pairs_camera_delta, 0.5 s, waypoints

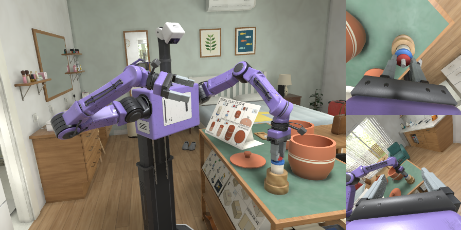R 58 -91 860, 96 26 -7, -23 62 -75, 94. L 449 176 999, 5 97 25, -84 18 -51, 36. Base. Camera 601, -6 -97 -25

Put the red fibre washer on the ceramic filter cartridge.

L: position x=+0 y=+1 z=+0 rotation rx=-0.2 ry=+0.0 rz=-0.1 grip=+36 | base forward=+0 left=+0 turn_left=+0.0
